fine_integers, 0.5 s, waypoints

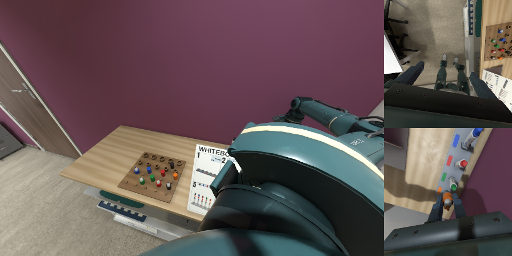R 26 -761 181, 2 1 -100, 82 -57 1, 24. L 393 140 443, 0 0 -100, 0 -100 0, 110. Base. Head -52 36. Camera 83 -69 631, 50 -64 -59, -79 -62 0
2594,-76075,18075,27833,14511,262,2365,39270,13979,44275,31410,28,16,11000,0,0,0,-9073,6290

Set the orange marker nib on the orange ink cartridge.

-2100,-79133,16432,27283,15547,151,1959,39278,13978,44288,31408,33,22,11000,0,10,2,-9068,6290
